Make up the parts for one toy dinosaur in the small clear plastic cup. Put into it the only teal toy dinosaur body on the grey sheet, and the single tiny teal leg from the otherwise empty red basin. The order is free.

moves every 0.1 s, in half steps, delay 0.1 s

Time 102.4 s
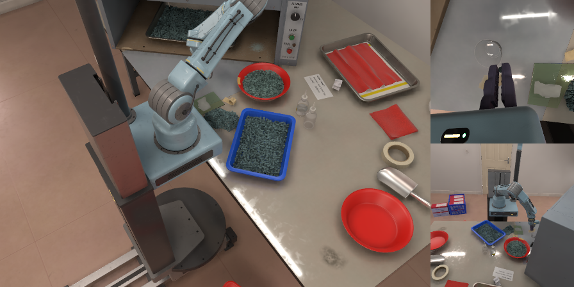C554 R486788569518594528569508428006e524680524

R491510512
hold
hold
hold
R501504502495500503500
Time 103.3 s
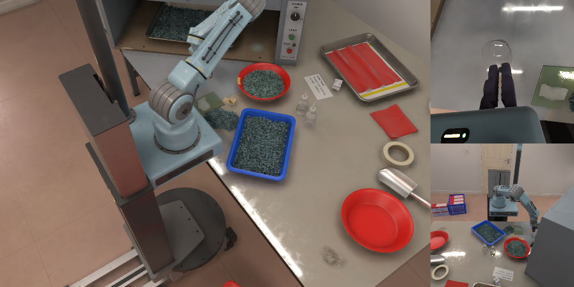C554 R485791572511598518571505429006e524684526

R504516511475502517500
R501528506484500512500
R502536503
R501538502
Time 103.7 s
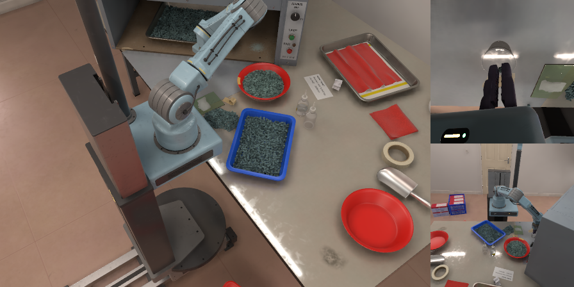C554 R486796574501600503570502429006e525691527

R500536500
R500530500
R500524500
R499514498e504518502
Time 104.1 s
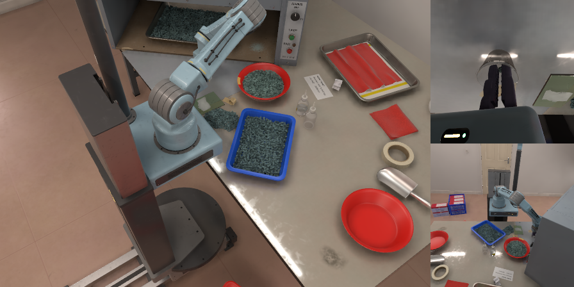C554 R486803574501600503570502428006e525696530

Re507506496
hold
hold
R501500502500500500505
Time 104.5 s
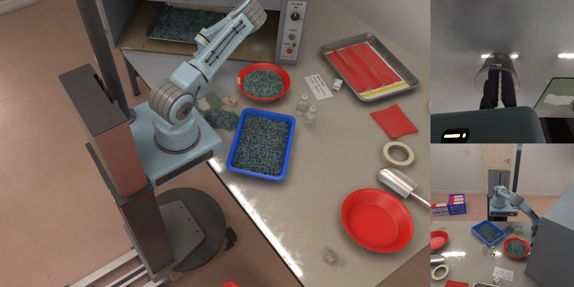C554 R486804574501600504570502428006e526697529

hold
hold
hold
R499498498
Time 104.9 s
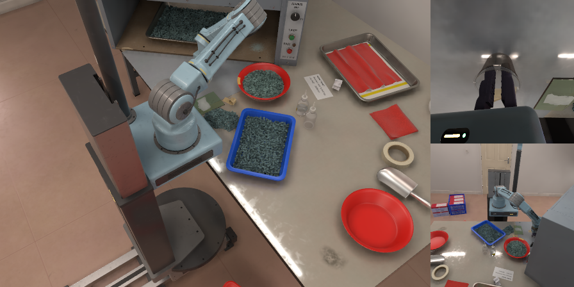C554 R486804574501600504570502428011e526697529

R500490500
R500478500
R500458500
R501442497502498499517
